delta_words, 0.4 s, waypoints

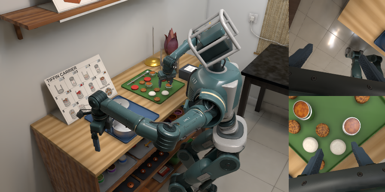R 115 968 1525, -8 96 26, 94 -1 34, 67. L -197 808 843, -1 100 0, 30 1 95, 110. Base. Camera 1050, -1 57 82, 100 3 0

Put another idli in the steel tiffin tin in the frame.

R right 1 down 2 near 6 cw 2 tipleft 1 L right 0
